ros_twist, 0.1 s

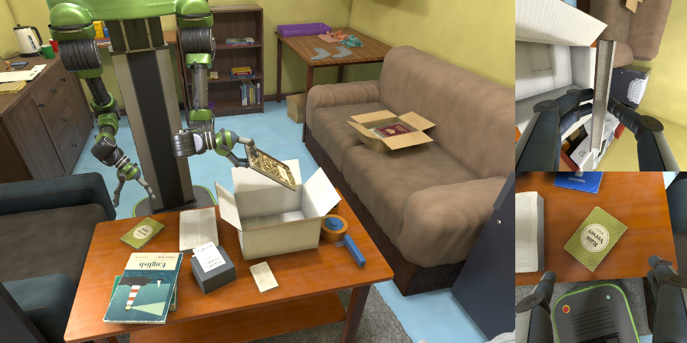R 330 -177 114, 42 -5 -91, -21 -98 -4, 126, tips 0 -75 146, 12 74 147, -12 74 147. L 605 241 367, 20 79 -58, 16 56 81, 10, tips 0 10 144, 12 -17 144, -12 -17 144. Base. Camera 1460 -109 956, -75 32 -58, 40 92 -2

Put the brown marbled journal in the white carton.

right_twist: {linear: {x: 0.003, y: 0.002, z: -0.001}, angular: {x: 0.00, y: 0.00, z: 0.00}}
right_gripper: {position: 0.126}
right_thumb: {thumb_x: 0.000, thumb_y: 0.000, thumb_z: 0.000}
right_index: {index_x: 0.000, index_y: 0.000, index_z: 0.000}
right_middle: {middle_x: 0.000, middle_y: 0.000, middle_z: 0.000}
left_twist: {linear: {x: 0.012, y: 0.018, z: -0.007}, angular: {x: 0.00, y: 0.00, z: 0.00}}
left_gripper: {position: 0.000}
left_thumb: {thumb_x: 0.000, thumb_y: 0.000, thumb_z: 0.000}
left_index: {index_x: 0.000, index_y: 0.000, index_z: 0.000}
left_middle: {middle_x: 0.000, middle_y: 0.000, middle_z: 0.000}
cmd_vel: {linear: {x: 0.000, y: 0.000}, angular: {z: 0.00}}
